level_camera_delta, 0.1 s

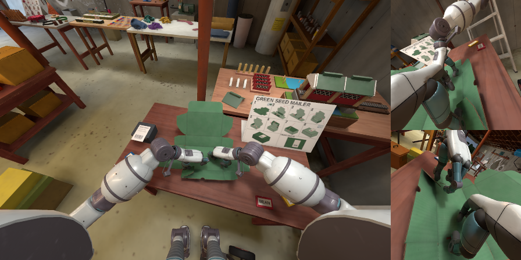R 135 742 309, -2 100 1, -81 -2 59, 16, tips 24 33 133, 26 84 135, 9 55 93. L 6 699 267, 15 99 0, -96 15 -22, 33, tips 24 -18 137, 25 -89 135, 9 -54 93. Base. Head 0 54. Camera 744, 0 81 59, 100 0 0

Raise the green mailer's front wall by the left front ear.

R501518500499501498512t502497503i496518507m500500500 L475476524499500496498t499497499i500501500m500500500 B500500500
